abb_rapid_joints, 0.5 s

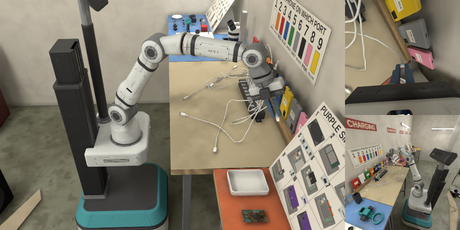R joints 27 24 65 -3 62 -92, 657 -319 149, 40 -26 -88, 81 -35 48, 11. Torso joints 236. Base. Camera 281 -1175 772, 1 81 -59, 100 -2 -1
MoveAbsJ [27.3,24.5,65.1,-2.9,61.8,-91.8], vmax, fine, tool0;
g_MoveTo 10.8;
Set_torso [235.8];
Set_base [0.0,0.0,0.0];

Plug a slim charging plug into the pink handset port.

MoveAbsJ [33.1,27.1,55.5,12.0,68.5,-70.9], vmax, fine, tool0;
g_MoveTo 0.0;
Set_base [0.1,0.0,0.0];
